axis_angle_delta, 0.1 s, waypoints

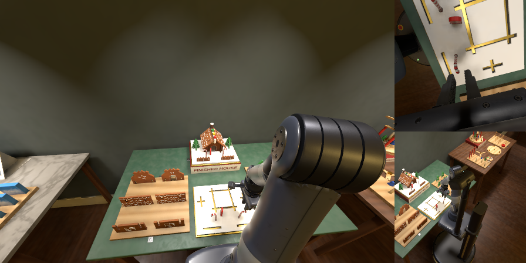R 302 -116 136, 0 -1 -100, 100 -2 0, 20. Base. Camera 26 145 782, 81 -9 -59, -11 -99 0

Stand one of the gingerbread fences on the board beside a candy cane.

position: 3.2 -4.5 0.2; rotation: -1.00 0.07 0.00 4.4
base: 0.0 0.0 0.0
